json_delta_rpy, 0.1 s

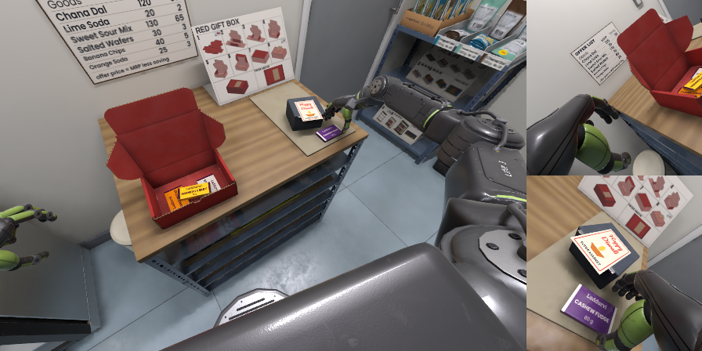R 593 -497 900, 1 1 -100, 98 20 1, 73, tips 15 3 124, 21 91 125, 4 91 125, -13 91 121, -27 91 108. L 382 344 1017, 41 -10 -91, -88 23 -42, 57, tips 15 -11 125, 23 -83 126, 6 -83 125, -10 -40 66, -21 -39 59. Base. Head -20 54. Camera 91 -25 1434, 55 -20 -81, -34 -94 0

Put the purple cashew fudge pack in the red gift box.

{"right": {"position": {"x": 0.1, "y": 0.0, "z": -7.6}}}
